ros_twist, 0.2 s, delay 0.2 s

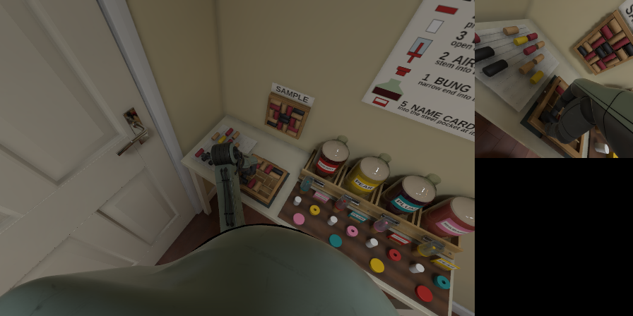R 502 160 48, -20 -13 -97, 96 -21 -17, 7, tips 20 38 148, 21 75 150, 8 54 76, -13 51 67. Base. Head 21 55. Camera 97 26 802, 54 21 -82, 36 -93 0

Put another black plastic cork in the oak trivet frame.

twist: {linear: {x: 0.000, y: 0.000, z: 0.000}, angular: {x: 0.00, y: 0.00, z: 0.00}}
gripper: {position: 0.000}
thumb: {thumb_x: 0.000, thumb_y: 0.000, thumb_z: 0.000}
index: {index_x: 0.000, index_y: 0.000, index_z: 0.000}
middle: {middle_x: 0.000, middle_y: 0.000, middle_z: 0.000}
ring: {ring_x: 0.000, ring_y: 0.000, ring_z: 0.000}
cmd_vel: {linear: {x: 0.000, y: 0.000}, angular: {z: 0.00}}
head: {pan: 0.00, tilt: 0.00}
